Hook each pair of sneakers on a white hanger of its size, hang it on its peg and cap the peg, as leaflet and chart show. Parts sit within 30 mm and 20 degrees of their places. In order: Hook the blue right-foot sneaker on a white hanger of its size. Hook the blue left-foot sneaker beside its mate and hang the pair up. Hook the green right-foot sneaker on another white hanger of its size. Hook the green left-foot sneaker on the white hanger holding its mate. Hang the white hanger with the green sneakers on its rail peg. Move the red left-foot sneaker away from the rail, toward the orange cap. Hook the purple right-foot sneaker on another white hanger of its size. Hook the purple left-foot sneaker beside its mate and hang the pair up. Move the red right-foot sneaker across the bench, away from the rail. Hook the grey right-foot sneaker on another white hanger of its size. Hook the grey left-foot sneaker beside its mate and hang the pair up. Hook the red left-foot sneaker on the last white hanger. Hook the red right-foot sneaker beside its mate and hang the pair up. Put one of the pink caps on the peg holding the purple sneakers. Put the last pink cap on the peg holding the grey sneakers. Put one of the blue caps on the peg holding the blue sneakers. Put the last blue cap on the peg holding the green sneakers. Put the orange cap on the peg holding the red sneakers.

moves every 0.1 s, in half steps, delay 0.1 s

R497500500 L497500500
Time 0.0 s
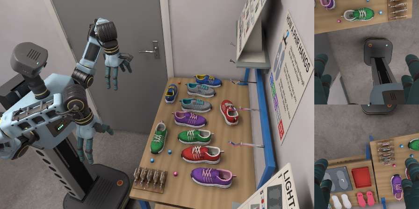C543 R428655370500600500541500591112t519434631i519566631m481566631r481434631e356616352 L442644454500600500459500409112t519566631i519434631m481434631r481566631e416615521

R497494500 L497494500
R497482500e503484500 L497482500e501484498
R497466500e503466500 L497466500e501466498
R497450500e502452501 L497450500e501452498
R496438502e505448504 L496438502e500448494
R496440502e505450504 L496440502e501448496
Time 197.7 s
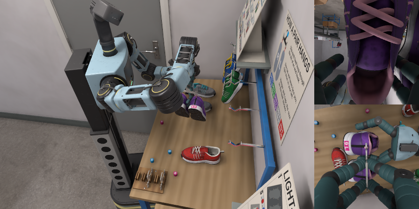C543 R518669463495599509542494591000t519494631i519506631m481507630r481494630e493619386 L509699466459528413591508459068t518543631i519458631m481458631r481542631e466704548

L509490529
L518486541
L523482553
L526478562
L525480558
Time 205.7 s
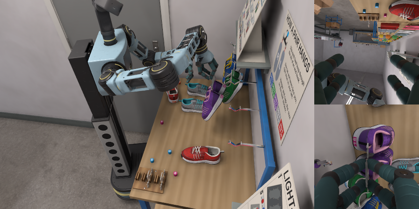C543 R549667473532593484414536535000t519494631i519506630m481507630r481494630e493620416 L514694511460528413591508460068t518543631i519458631m481458631r481542631e466700582

R526496491490482497500
R519496493493486496500
R512498495
R504498498497496497500
hold
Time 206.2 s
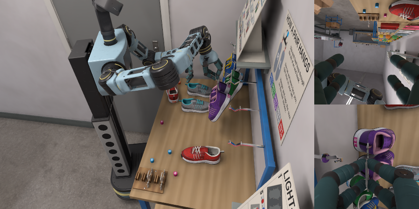C543 R555667471535592482411539523000t519494631i519506630m481507630r481494630e493619417 L514694511460528413591508460068t518543631i519458631m481458631r481542631e466700582

hold
hold
hold
R499496502
R497496503
hold
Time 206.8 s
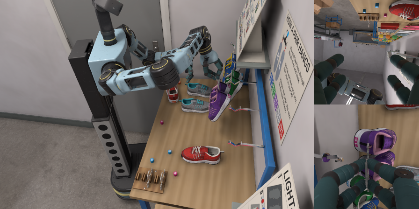C543 R555667472536592482411539522000t519494631i519506630m481507630r481494630e493619417 L514694511460528413591508460068t518543631i519458631m481458631r481542631e466700582

hold
hold
hold
R500496500497502500500
R504496498492504501500
R511498493485506503500
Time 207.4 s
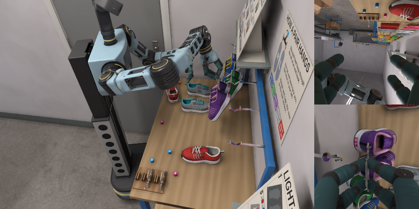C543 R555667472536592481411539522000t519494631i519506630m481507630r481494630e493619418 L514694511460528413591508460068t518543631i519458631m481458631r481542631e466700582

R514502486480508504500
R522504480478510505500
R528506476475512505500
R531508479478510505500
R534508482482508503500
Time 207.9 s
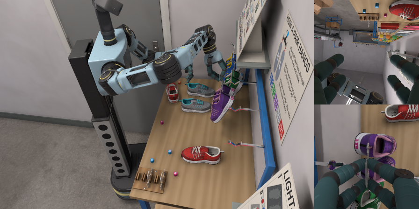C543 R560668468530589466411539522000t519494631i519506630m481507630r481494630e496619426 L514694511460528413591508460068t518543631i519458631m481458631r481542631e466700582

R536504486
R537500487
R539498488
R536498489
R525502492497500495500
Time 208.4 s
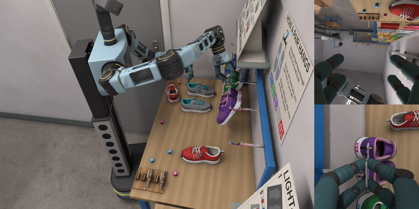C543 R568669465527587458411539523000t519494631i519506630m481507630r481494630e499621433 L514694511460528413591508460068t518543631i519458631m481458631r481542631e466700582

R515506495498500490500
R508512496507494485500
R504516495517490483500e490500453
R505516494524486481500
R506516492526484482500
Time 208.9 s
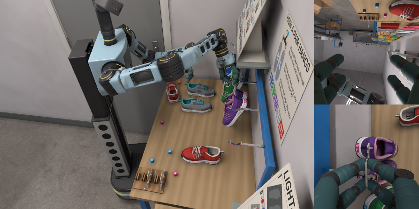C543 R573672463534586462413544522000t519494631i519506630m481507630r481494630e499623431 L514694511460528413591508460068t518543631i519458631m481458631r481542631e466700582

R508516494523486483500
R507514495516490485500
R504508498509494489500
hold
hold
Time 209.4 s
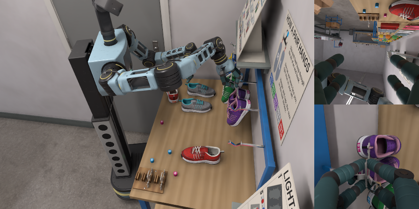C543 R576675462547585478417552521000t519494631i519506630m481507630r481494630e496624420 L514694511460528413591508460068t518543631i519458631m481458631r481542631e466700582

hold
hold
hold
Rt500524486i500464473m500465472r500537469
R496498502t500515493i500476486m500476486r500525484
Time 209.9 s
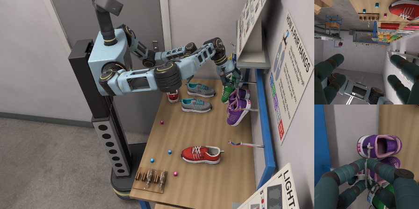C543 R576676462548585479417552521000t519494631i519506630m481507630r481494630e496625419 L514694511460528413591508460068t518543631i519458631m481458631r481542631e466700582

R495498503t500503499i500496498m500496498r500505498
R493498505t500498500i500502500m500502500r500498500
R495498506t500497500i500504500m500504500r500497500
R495498506t500495499i500506500m500506500r500494499
Rt500495499i500507500m500507500r500494499
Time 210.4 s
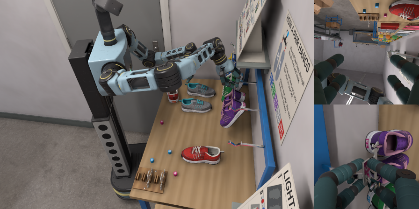C543 R576676463548585479417552521004t519490632i519509631m481510630r481490631e496625420 L514694511460528413591508460068t518543631i519458631m481458631r481542631e466700582

Rt500495499i500505500
Rt500498500i500502500m500501501r500498500
hold
Rm500499501
hold
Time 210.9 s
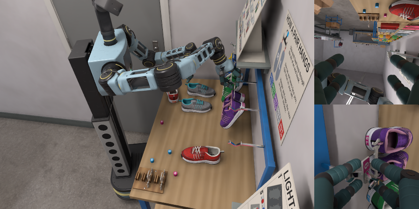C543 R575676464548585479417552521014t519485631i519515631m481515631r481485631e496625420 L514694511460528413591508460068t518543631i519458631m481458631r481542631e466700582

R497498500
R493490502
R485480505
R465464510
R445456516t500499500i500502500m500502500r500498500
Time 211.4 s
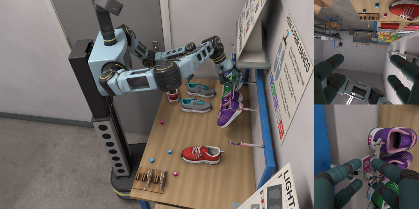C543 R574674464548585479417552521014t519485631i519515631m481514631r481485631e496624420 L514694511460528413591508460068t518543631i519458631m481458631r481542631e466700582

R421460522
R408472525e481474482
R412486523
R425494517
R446498514
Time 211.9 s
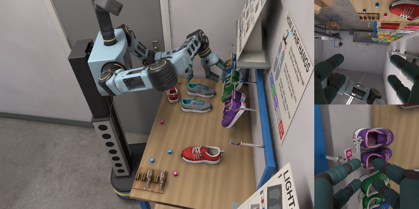C543 R557667469549585479418553521016t519484631i519516631m481516631r481484631e492619415 L514694511460528413591508460068t518543631i519458631m481458631r481542631e466700582

R464500509
R480500504
R490500502
hold
hold
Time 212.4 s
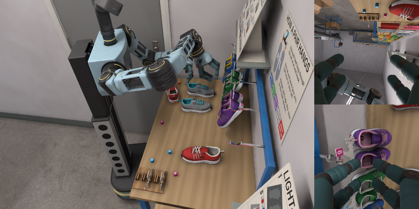C543 R551667471548585479417552521016t519484631i519516631m481516631r481483631e491618414 L514694511460528413591508460068t518543631i519458631m481458631r481542631e466700582

hold
B499499500
B490494500
B478487499
B469482499
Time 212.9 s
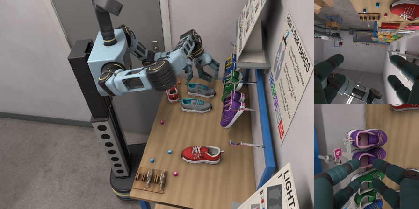C543 R550668470547585478417552521016t519484631i519516631m481516631r481483631e489618413 L512694510459528413591508460068t518543631i519458631m481458631r481542631e464700581

B468481498
B476486499
B489494500
hold
hold
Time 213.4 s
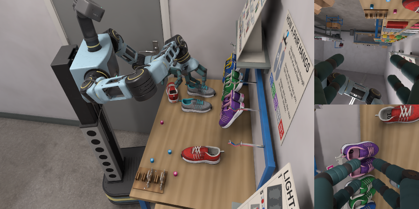C543 R535666460548585479418552521016t519484631i519516631m481516631r481483631e476618405 L497693500459529413591507460068t518543631i519458631m481458631r481542631e452700573

hold
hold
hold
hold
hold
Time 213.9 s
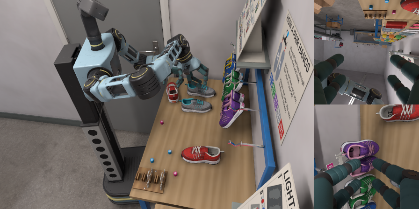C543 R536667461548585479417552521016t519484631i519516631m481516631r481483631e476618405 L499693501459528413591507460068t518543631i519458631m481458631r481542631e452700573

hold
hold
hold
hold
R498506493503504500500t500492500i500507500m500507500r500493500
